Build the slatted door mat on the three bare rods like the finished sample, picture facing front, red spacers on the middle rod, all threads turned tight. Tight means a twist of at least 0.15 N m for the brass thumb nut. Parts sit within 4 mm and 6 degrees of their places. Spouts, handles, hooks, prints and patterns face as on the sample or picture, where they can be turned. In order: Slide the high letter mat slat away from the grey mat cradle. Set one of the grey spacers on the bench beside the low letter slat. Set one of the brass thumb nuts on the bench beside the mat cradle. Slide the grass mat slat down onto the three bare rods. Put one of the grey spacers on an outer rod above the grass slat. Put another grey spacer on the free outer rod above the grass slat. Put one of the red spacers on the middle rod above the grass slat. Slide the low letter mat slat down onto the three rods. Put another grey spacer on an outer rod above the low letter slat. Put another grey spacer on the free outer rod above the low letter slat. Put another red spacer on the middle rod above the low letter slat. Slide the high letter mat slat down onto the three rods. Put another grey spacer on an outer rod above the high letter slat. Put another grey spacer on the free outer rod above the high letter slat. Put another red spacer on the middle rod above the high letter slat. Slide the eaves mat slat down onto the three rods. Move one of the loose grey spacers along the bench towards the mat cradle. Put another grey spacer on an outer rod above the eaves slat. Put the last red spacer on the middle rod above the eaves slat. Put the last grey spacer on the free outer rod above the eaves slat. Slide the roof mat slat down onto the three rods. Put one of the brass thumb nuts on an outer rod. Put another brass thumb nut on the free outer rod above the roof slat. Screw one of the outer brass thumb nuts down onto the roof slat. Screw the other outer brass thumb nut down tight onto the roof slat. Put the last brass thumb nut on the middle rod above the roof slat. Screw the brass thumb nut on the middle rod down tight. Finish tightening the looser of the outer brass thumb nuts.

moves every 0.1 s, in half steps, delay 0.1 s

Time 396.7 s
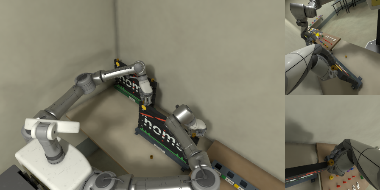C543 R582735426500600499596500526027t515529634i525572635m506572635r489543571e562685329 L512735489499600501440499580025t515470634i525429635m506430635r489453560e416697489

R496496499500398502500 L494498499500388498500e400470537
R496496499502396500500 L493496497499388496500
R498496498504400499500 L495498497499392496500t500501500m500499500r500502504
R500500498502402502500 L498500498500394498500r500503507
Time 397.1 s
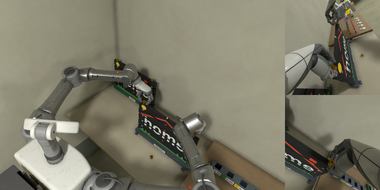C543 R581735426501600499554501584027t515529634i525572635m506572635r489544572e560686316 L511734489499600500401499512024t515469634i525429635m506429635r489453561e399688494

R500498500502402502500e498494500 L500500500502394498500
R498498502502400502500 L498498500502390498500r500501504
R497496503502396502500 L498498500502384498500t500501500m500499500r500501503
R496496501500392502500 L496498501502380500500i500499500r500500503
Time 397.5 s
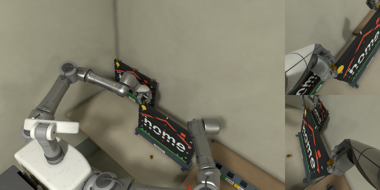C543 R582735426501600500485500599027t515529634i525572635m506572635r489544572e560686318 L512735489500600499421499438025t515470634i525429635m506429635r489456568e402681491

R496496501500390502500 L498498500502380502500e590476455
R494498499500390502500 L498496500502380502500r500500502
R492498500500398502500t500502500i500499500m500498500 L496496499502388502500t500498500i500502500m501501500e601486440
R492498500498422500500t501504500i500496500m500496500 L496496499502416502500t501496500i500504500m501504500
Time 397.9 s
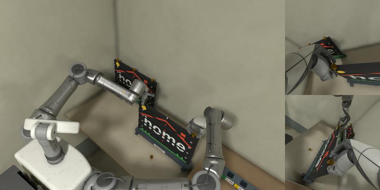C543 R582735426500600501421499561027t515529634i525572635m506571635r489544572e563692337 L512735489501600498494498400026t515471634i525428635m506428635r489456571e420677481

R494496499498452500500 L494496499502448502500r500500501
R494496499498478500500t501504500i500496500m500496500 L493496497502476502500t501497500i500504500m500504500
R494496499498492500500i500496500m500496500 L493496497502492502500t500497500i500504500m500504500
Rt499500500i500501500m501500500 Li500499500
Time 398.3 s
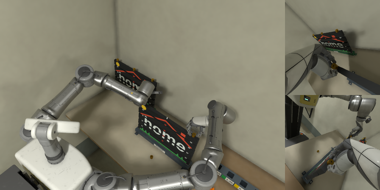C543 R582735426500600501409499542018t516532634i525567635m506566635r489544572e563693344 L511734489501600500518500402018t516466634i526432636m507433635r489456571e426676477

Rt501510497i500497499m500497498r500500498 Lt499500500i500501500m499500500
Rt502522493i499491497m500492496r500500497 Lt501487495i499508497m499506497r500500498
Rt504532486i498485494m499486493r500500497 Lt502477492i498513496m499511495r500500497
R494496499t503532486i498485494r500500497 L498500500t501483494i498510497m500508496r500500497
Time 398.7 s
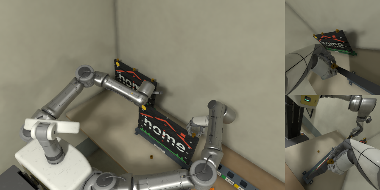C543 R582735426500600500409499542012t516536633i526565634m507563633r489544569e563693344 L512734489500600500518500402013t516463633i526433635m506435634r489456569e426676477

Rt503532486i497485494m499488494r500500497 Lt501481493i498511496m500508496r500500497
Rt503531487i497486495m499488495r500500497 Lt502478492i498513496m500509496r500500497
Rt503529487m500489495r500500497 Lt502475490i498515495m500510496r500500497
Rt502527489i498488496m500491496r500501497 Lt502472488i498516494m500512495r500499497
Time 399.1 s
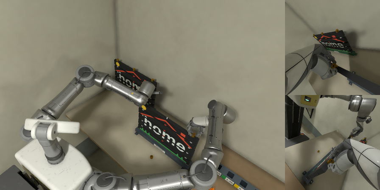C543 R582735426500600500409500542011t516536633i525565634m506562633r489544565e563693344 L512735489500600500518500402012t516463633i526433635m506435634r489456566e427676477

Rt502523491i498490497m500493497r500501497 Lt502474489i498515495m500511495r500499497
R494496499500512500500t501520493i498491498m500494498r500501497 L496498501500512500500t502476490i497513495m499510495r500499497
R494496499500526500500t501518494i499492498m500495498 L498498500500530500500t501478492i497512496m499509496r500499497
R494496499500554500500t501517494i499493497m500496498r500501498e498488447 L498498500500562500500t501480493i497512496m500508497
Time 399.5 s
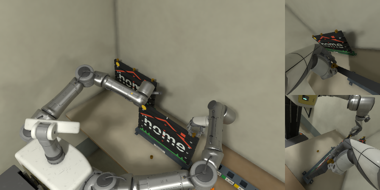C543 R582735426500600500413500549012t516535634i525565635m506563634r489545562e564693342 L512735489500600500508500400012t516463633i526433635m506436634r489455562e425676479

R494498501500584498500t500515495i499494497m500496498 L496498501498594498500t501481493i498512496m500507497r500499498
R494496499500604500500t500514496i499495498m500497499r500501499 L496498499498614498500t501482493i498511496r500499499e412516553
R494496499502608500500t501516495i499494498m500496499 L497500497500618498500t500483494m500507497
R496498499502608500500t501521493i498492498m500495498 L499500496500618498500t500483494
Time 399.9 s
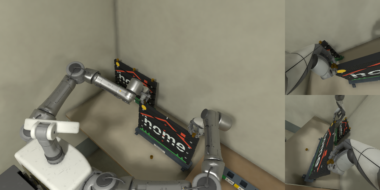C543 R582735426500600499463501593013t516535634i526565634m506562634r489546560e562688323 L511735490499600500438499421012t516463633i526433635m506435634r489454560e407679489

R496498501502606500500t501520493 L499500496498616498500t500482494e441530530
R496496501504600499500t501521493i498491498m500494498 L501500496498612498500t500482493
R496496501504596499500t501520493i499492497 L501498494498608498500t500481493
R496498501504594499500t501519494i499492497m500495498 L501498494498604498500t500481493
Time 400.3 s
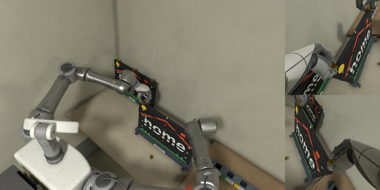C543 R582735426500600499542501591012t516535634i525564635m506562634r489546560e559685314 L511735490499600501400499500012t516463633i525434635m506435634r489454560e398685494

R497498503502594498500t500517495i499494498m500496498e507498531 L501498494498604498500t500480492m500508496e540574505
R497496503502594498500t500516495 L500498492498606500500t500479492
R497496503500600498500t500516495m500497498 L498498492498612500500t500479492m500507497
R496498501500602500500t500512497i499496499m500498499 L498498490498612500500t500483495i499508498m500505498
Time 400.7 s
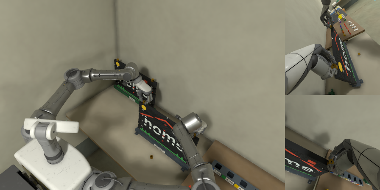C543 R582735426500600500586501551013t516534634i525564635m506562634r489546560e561685322 L512735490500600501422499562012t516464633i525434635m506436634r489454560e409697492

R496496501500580498500t500504499i500499500m500499500 L495498489496590501500t500494498i500503499m500502499
R496496501500552498500t500499500i500500499m500500501e503496559 L495498487498560502500t500500499i500499500m500499500
R496496499500526498500i500501500m500501500 L495498489499530504500t500500499
L494498491i500498500m500498500
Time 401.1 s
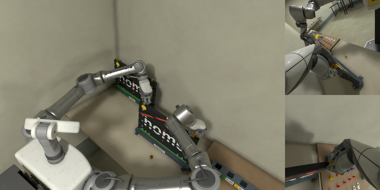C543 R582735426500600500599500512016t515532634i525565635m506563635r489546560e561684332 L512735490501600500458500591017t516468634i526434635m506435634r489454560e424698485

Rt500500499i500502500m500501499 Lt500498500i500498500m500498500
Rt500498500i500503500m500503500 L495498495500500502500t500499500i500496500m500496500
Rt499496500i500505500m500507500r500499503 L495498495t500500499i500497500
Rm500508501r500498506 Lt500499499
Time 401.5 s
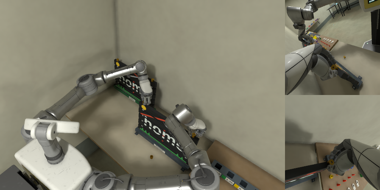C543 R582735426500600500599500511023t515530634i525569635m506569634r489545562e561684333 L512734489500600500459500591023t515470633i526430635m506431634r489454560e424698485

R496498501500492500500t500499500i500503500m501505501r500498508 L495500497500490500500
R496498501500476500500r500499506 L495498497500474500500
R496498499500446500500r500499505 L496498499500446500500e446496531
R495496497500412500500 L496498499500412500500t500498500
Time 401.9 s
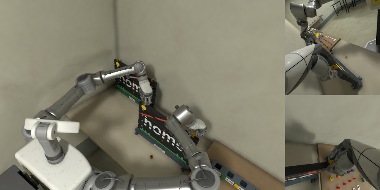C543 R582735427500600499595500530026t515529634i525571635m507572635r489544569e561684328 L512735489499600500442499581023t515470633i526430635m506431634r489454560e418698489

R495496497502392502500 L494496499500390498500t500497500
R497496497502388502500 L493496497500386498500
R498496498502392500500 L496498499500392498500t500499500
R500498500502394500500e495494489 L500500500502394498500t500502500m500499500r500501504
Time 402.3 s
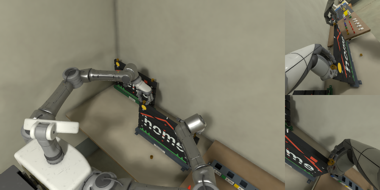C543 R582735426501600498547501588026t515529634i525571635m507572635r489543571e559685315 L512734489498600500401498516020t516467633i526430635m506431634r489454560e400691494

R500498502502396502500 L498500500502394498500
R498494502502398502500e512516534 L498498498502396498500r500501503
R494496501502396502500 L496498501502394498500t500501501i500499501m500499501r500501503
R494498499500390502500 L498498500502390498500e563472471
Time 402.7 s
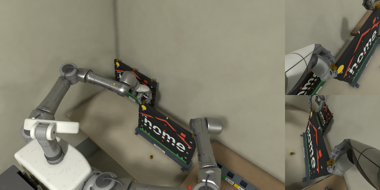C543 R582735426501600500475501597026t515529634i525571635m507572635r489543571e561687320 L512735489499600499417499444024t515469633i526430635m506429634r489455565e402684492

R496496499500384502500i500501500 L498498500502384500500
R494496501498404502500t501504500i500498500m500496500 L498496500502380502500
R494498501498432502500i500497500m500495500 L496496501502378502500t500499500i500501500m501500500r500501505e607486439
R494496499498462502500t501504500m500495500 L496496499502402502500t501496500i500505500m501503500
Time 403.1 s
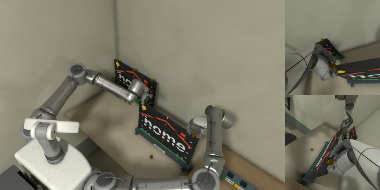C543 R582735426500600501420500560021t516532634i525570635m507569635r489543571e564692337 L512735490501600498487498401024t515469634i526429636m506429635r489456567e419679483

Rt501504500i500497500m500496500 L495494497503434503500t501495500i500506500m501504500
Rt500499500i500497500 L493494497503462503500m500504500
Ri500497500 Lt500499500i500502499m500499500
Rt500505499i500499500m500498499 Lt501492498i499505498m500503499r500500499
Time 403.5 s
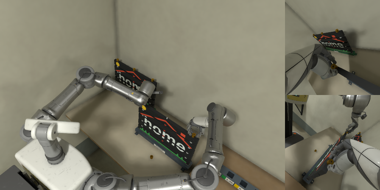C543 R582735426499600500416499555018t515532634i525566635m507565635r489543571e564693340 L512735489500600500519500402017t516466634i526433636m507432635r489457571e427679478

Rt502517495i499495498m499493497r500501498 L496498499500500500500t501485495i498508497m499506497r500500497
Rt503528490i498490496m499489494r500500497 L496498499t502483494i498509497m499507497
Rt503529489i498489496m499489495r500500497 Lt501483494i498510497m500506497r500500497
R494496501500510498500t503527490i498488496r500500497 L496496501500512500500t501484495i499511497m500506498r500500497
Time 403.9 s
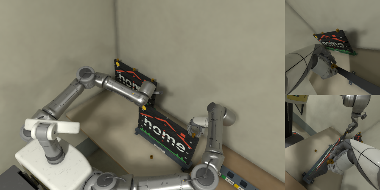C543 R582735426499600500417499555012t516536634i525566634m506562634r489543568e564693340 L512735489500600500519500402013t516463634i525434635m506435634r489457568e427679478

R494496501500526498500t502526490r500500497 L496496501500530500500t501483495r500500497
R494496499500556500500t502525490i499490496m500491496r500500497 L496498499500560500500t501484494r500499497e455498529
R494498499500586500500t502523492i499491497m500493497r500501497 L496498499500594498500t501484495r500499497
R493498497502602500500t501520493i499493498m500494498r500501497 L493498497500614498500t501485495i498509497r500499497
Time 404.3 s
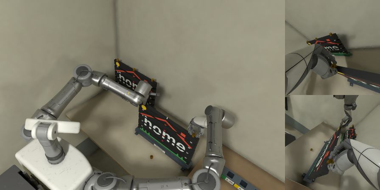C543 R582735426500600499450501587012t516535634i526565634m506562634r489544564e563690329 L512735489499600500468500405012t516463634i527435635m506435634r489456564e417678484

R494498499502606500500t501519494m500495498r500501497 L496498499500618498500t500485495r500499497e411526549
R494498501502606500500t501517494i499494498 L498498500498618498500t500485495
R494498501502606500500t500515495i499495498m500496498r500501498 L500498500498618498500t500486495r500499498
R494498501502602500500t500514496 L500498498498614498500t500486495r500499499
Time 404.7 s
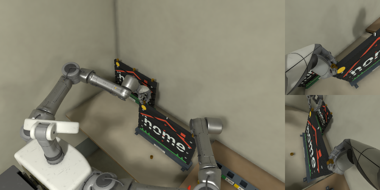C543 R582735426500600498514502599013t516535634i526565634m507562634r489545561e560686315 L512735490498600500412499452012t516463634i527435635m506435634r489455561e401684493

R494498501504596499500t500514496i499496499m500497499r500502499 L499496496500608498500t500487495i498508497m500505498r500499499
R495498503503594497500t501518494i499495498m500495498 L499496496500604498500t500486495
R495498503502596498500t501518494e511500549 L499496496498606498500t500485495e537562502
R495498503500598500500t501519494i499494498m500494498 L499496496498608498500t500482494m501505498
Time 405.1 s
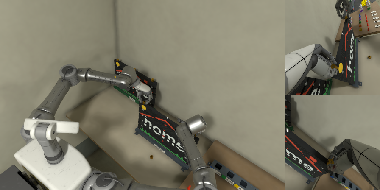C543 R582735426500600500580500560013t516535634i525566634m507562634r489547560e560686318 L512735490500600501407499536012t516464634i526437635m506435634r489454560e401692495

R495496503500602500500t501519494i499493498 L497498495498614500500t501481494i498507498m501506498
R494496501500600498500t500514496i499495499m500495498 L496498493498612500500t500486496i499505499m500504499
R496496501500578498500t500504499i500498499m500498499 L496498491498588500500t500496499i500502499m499501499
R496496501500550498500t500499500i500500499m500500499e501496559 L496498491498556502500t500500499i500499500m499499500
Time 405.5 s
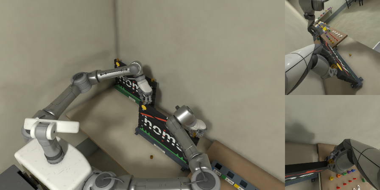C543 R582735426500600500600500507013t516534634i525566634m507562634r489547560e562686333 L512735490501600500446501584013t516466634i526437635m506436634r489454560e419699488

R494496501500524498500i500501500m500501500 L496496491501526504500m500498500
Rt500499500i500501500m500501500 L494498493500510502500t500499499i500498500m500498500
Ri500502500m500501500 L495498495500502502500t500498500i500498500m500498500
Rt500497500i500504500m500503500 Lt500500499i500496500m500496500
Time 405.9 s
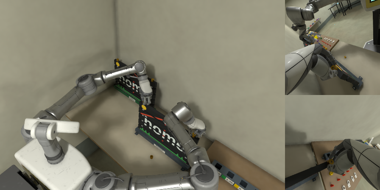C543 R582735426500600500600500496018t516533634i526568634m507565635r489547560e562685337 L512734489501600500457501590019t515470634i526435635m506433634r489454560e423699486

Rm500504499 Li500496500m500497500
Ri500502500
R498498498500492500500t500498500m500503500r500499502 L496498499500492500500
R498498498500478500500i500500501m500503501r500498505 L496498499500476500500
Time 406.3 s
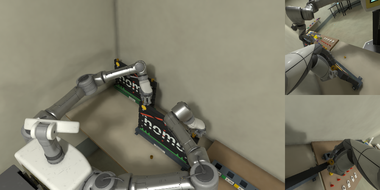C543 R582735426500600500600500498023t515530634i526571634m507569634r489547561e562685336 L512735489500600500455500589023t515471633i526432635m506431634r489454560e423699486

R496498499500450500500m500503501r500499506 L496498499502448500500
R496496499500418500500i500501501r500499506 L494498499502414500500e413492542
R495496497500400500500r500499505 L494496499500394500500t500498500
R495496497502394500500r500498504 L494496499500388498500
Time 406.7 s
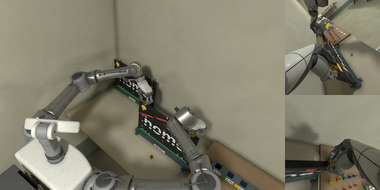C543 R582735426500600499588500548026t515529634i526571635m507571635r489545568e561686324 L512735490498600501415498553022t515469633i526431635m506431634r489454560e407696493

R498498498502396502500r500499503 L498498498500390498500t500500501i500498501m501499501r500502504
R500498500502398502500e492496463 L498500498501392496500t500502501i500497501m501498501r500503507
R500498500502398502500 L500500498502394498500
R498498498502398502500m500501501 L498498498502392498500r500501506
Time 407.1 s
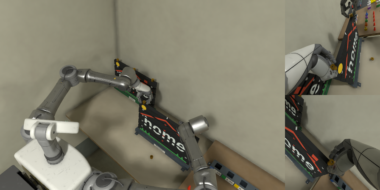C543 R582735426501600499524501597026t515529634i526572635m507571635r489544571e559685315 L512735489499600499405499469025t515470634i526429636m507429635r489457567e399688494

R498498498502396502500 L498498500502390498500m500499500r500500504
R498496500502392502500 L498498500502386498500i500499500r500500503e565470469
R496496501500390502500 L498498500502384500500
R494496501500390502500e520528604 L498496500502384502500r500500501
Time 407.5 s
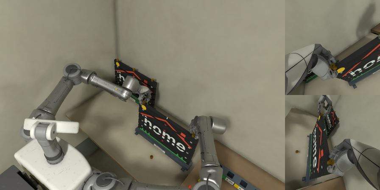C543 R582735426501600500449500586027t515529634i526572635m507572636r489544571e562689324 L512735489501600499457499410026t515471634i526428636m507428635r489457570e410682489

R494496501500396502500t500502500i500498500m500497500 L496496501502390502500t500498500i500503500m500501500r500500501
R494496501500420502500t501505500i500495500m500494500 L494496499502416502500t501495500i500505500m500504500
R492496500498450500500i500495500 L494496499502446502500i500506500
R491496498498476500500t501504500i500495500m500495499 L493496497502474502500t501496500i500505500m500504500
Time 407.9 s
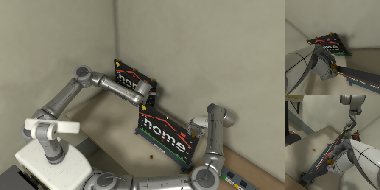C543 R582735426500600501414499552019t515532634i526567635m507567636r489544571e564693340 L512735490501600499509499400018t516466634i526433636m507432635r489457571e424681481

Rt500503499i500498499m500498499 L495496497t500499500i500501500m500501500
Rt501514496i499495498m500494497r500500498 L496496499t501488496i498507497m500504498r500500499
Rt502520493i498493497m499492496r500500497 Lt502482494i498510496m500507497r500500497
Rt501518494m499493497r500500497 Lt501488496i499507498m500505498
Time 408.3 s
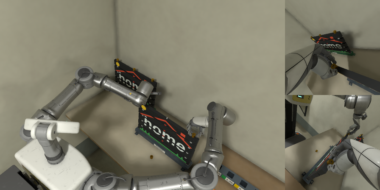C543 R582735426499600501414499550013t516535634i525565634m506564634r489544569e564693341 L512735490500600500510500401014t516464633i526434635m507433634r489457569e425681480

Rt502521493i499491497m499492497r500500497 Lt501487496i499509498m500506498r500500497
Rt502525491i498489496m500491496r500500497 Lt501483494i498510497m500507497r500500497
Rt502528489i498487495m500490495r500500497 L496494499t501482494i498511496r500500497
Rt502526490i498488496m500491496r500500497 Lt501482494i498512496m499508497r500499497
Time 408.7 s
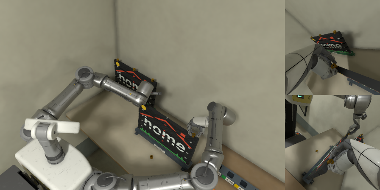C543 R582735426499600500414499550012t516535634i525564634m506563634r489544566e564693341 L512735490500600500510500401013t516464633i526434635m507434634r489457566e425681480

Rt502524490i498489496m500492496r500501497 Lt501483494i498511496r500499497
Rt501522492i498490497m500493497r500501497 Lt501481493i498512496m499509497r500499497
Rt501519493i498492497m500494497r500501497 Lt501479492m500509496r500499497
R494496499500508498500t500518494m500495498r500501498 L496496499500510500500t502478492i497513496
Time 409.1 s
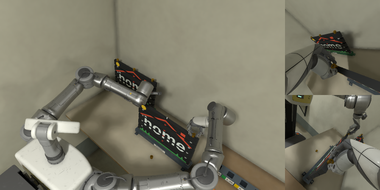C543 R582735426499600500414499551012t516535634i525564635m506563634r489545561e564693341 L512735490500600500510500400013t516463633i527434635m506434634r489455562e425681480

R494496499500524498500t500517494i499493497e501492487 L496496499500526500500t501479493r500499498
R494496499500552500500t500516495m500496498r499502499 L496496499500556500500t501481493m500508497r500498499e458496524
R496496501500582500500t500516495i499493498 L496496499500590500500t500488496i499509497m500504498
R496496499500600500500t500517494m500495498 L495496497498612500500t500489497m500504499
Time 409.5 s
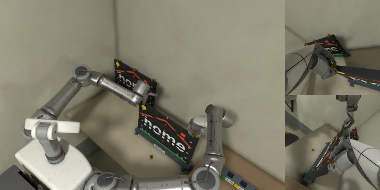C543 R582735426500600499444501583013t516535634i526564634m506563634r489547560e563690331 L512735490499600500462500407013t516463634i526433636m507434635r489453560e416680485

R496496499502606498500t500519494 L497496497498620498500t500489497m500505498
R496496501503606497500t500521493i498490497m500493498e482472432 L497496497498618498500t500487496m500506498e424528536
R496496501504604499500t500520493 L499496496498616498500t500486495m500507497
R496496501504602499500t500520493i498491497m500494498 L499498496498614498500t500488496m500506497
